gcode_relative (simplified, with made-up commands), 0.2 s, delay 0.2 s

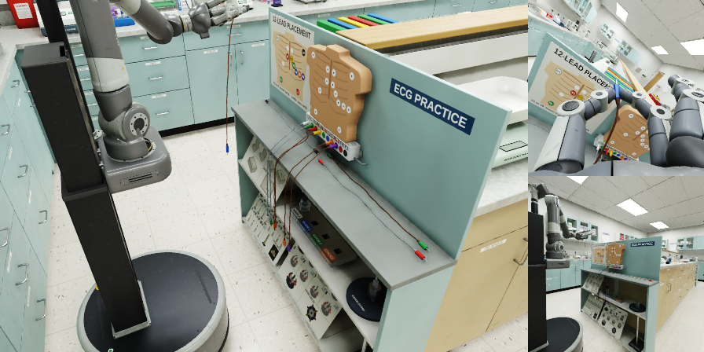R 537 278 1273, 100 3 7, -1 -82 57, 5, tips 0 -13 175, 30 95 176, 0 15 177, -30 95 176. Base. Camera 5 -1159 1580, 33 76 -56, 91 -42 -2

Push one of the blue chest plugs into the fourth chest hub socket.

G91 G1 X0.3 Y-29.2 Z-37.8 A-0.4 B2.5 C-5.9 S0.0
